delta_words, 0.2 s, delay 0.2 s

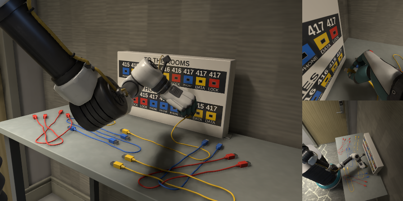R 144 269 845, 33 82 47, 82 0 -57, 2, tips 15 34 124, 16 58 125, 7 45 62, -10 42 56, -22 42 51. Base. Camera 1219, 1 26 97, 100 -3 0

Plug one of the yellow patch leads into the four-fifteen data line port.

R right 7 down 5 away 11 tipaway 0 close 2t502519493i503483493m500500500r500500500l500500500 B500500500
